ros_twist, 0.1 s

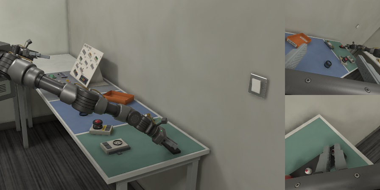R 556 -860 40, 52 -64 -57, -78 -63 0, 10. L 571 196 316, 38 -92 -7, -86 -38 35, 110. Base. Camera -680 -1577 826, 75 56 -35, 61 -79 3

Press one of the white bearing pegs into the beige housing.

right_twist: {linear: {x: -0.023, y: 0.044, z: 0.160}, angular: {x: 0.00, y: 0.00, z: 0.00}}
right_gripper: {position: 0.007}
left_twist: {linear: {x: 0.000, y: 0.000, z: 0.000}, angular: {x: 0.00, y: 0.00, z: 0.00}}
left_gripper: {position: 0.110}
cmd_vel: {linear: {x: 0.000, y: 0.000}, angular: {z: 0.00}}
